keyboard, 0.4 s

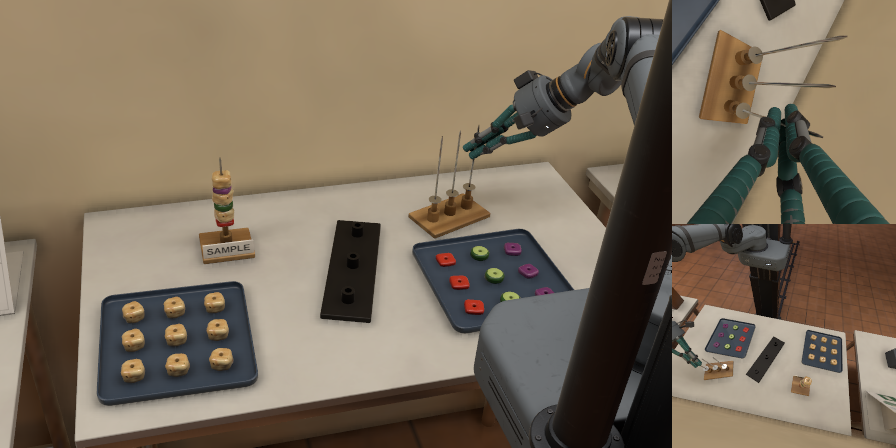R 291 785 1358, -66 71 26, -76 -61 -23, 7. Base. Camera 939, 1 58 81, 100 -2 0

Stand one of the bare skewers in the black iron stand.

> r33 s1 x7
